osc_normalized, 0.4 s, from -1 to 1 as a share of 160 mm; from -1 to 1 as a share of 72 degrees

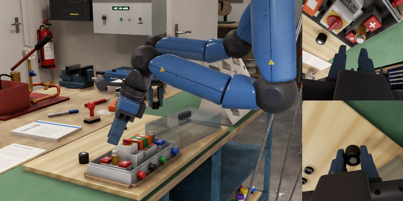R 591 -215 86, 0 0 -100, -69 -72 0, 28. L 430 284 129, 37 15 -92, -55 83 -9, 25. Base. Camera -200 1155 498, 49 -83 -25, -86 -51 -1

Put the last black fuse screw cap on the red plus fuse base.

[-0.286, 0.540, 0.297, 0.001, 0.001, 0.498, 0.50, 0.292, -0.074, 0.008, -0.243, -0.026, 0.528, 0.47, 0.000, 0.000, 0.000]
